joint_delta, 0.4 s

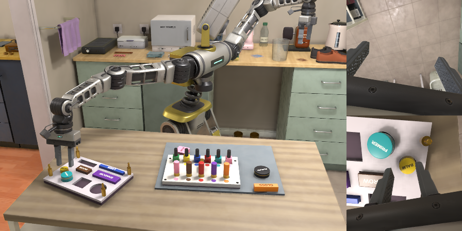R joints 80 120 -95 41 -74 75 -15, -33 -810 56, 7 -16 -98, -91 -42 0, 37. L joints -11 131 25 84 130 -103 12, 381 398 326, 0 0 -100, 0 100 0, 110. Torso joints 390. Base. Camera 964 -1427 738, -57 71 -42, 79 61 -2

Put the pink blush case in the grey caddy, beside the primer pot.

R446620532820466452720500 L499500500499500500500500
